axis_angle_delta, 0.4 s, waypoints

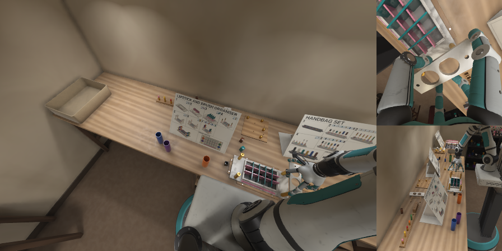R 363 -247 939, 1 1 -100, 0 -100 -1, 58, tips 0 -37 146, 90 -29 145, 22 30 146, -22 30 146, -89 -29 145. Base. Camera 6 211 1676, 52 20 -83, 36 -93 0

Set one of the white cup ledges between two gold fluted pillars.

position: -0.9 -0.6 -1.7; rotation: -0.66 0.27 -0.70 0.7; gripper: 4.3; thumb: 0.0 1.0 -0.4; index: 0.0 0.0 0.0; middle: -0.3 -0.8 -0.3; ring: 0.3 -1.0 -0.3; little: 0.0 0.0 0.0
base: 0.0 0.0 0.0
